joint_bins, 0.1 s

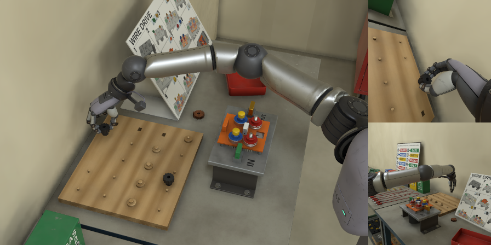R joints 106 52 63 55 -69 -47 -8, 644 -378 105, 0 0 -100, 100 9 0, 20, tips 12 24 104, 20 57 105, 4 57 105, -8 35 48. Torso joints 694. Base. Camera 557 613 1075, -9 -71 -70, -99 13 1

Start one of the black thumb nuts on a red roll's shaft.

127 133 137 134 136 117 102 18 128 128 128 128 128 128 128 128 128 128 128 128 128 128 128 128
